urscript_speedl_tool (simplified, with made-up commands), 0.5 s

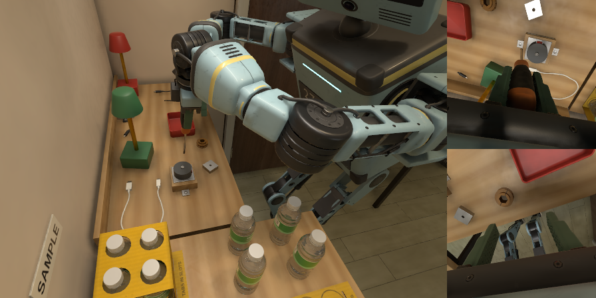R -39 494 765, 8 99 -8, -8 8 99, 70. L -74 403 557, -10 99 13, 20 15 -97, 29. Base. Camera 631, 5 67 74, 100 -7 0

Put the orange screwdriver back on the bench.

right: speedl(in_tool([0.021, -0.099, -0.128, 0.53, -0.81, 1.29]), a=5)
right: rq_move(106)
left: speedl(in_tool([0.137, -0.114, 0.052, 0.96, -0.31, -0.77]), a=5)
left: rq_move(255)
set_base([0.000, 0.000, 0.000])
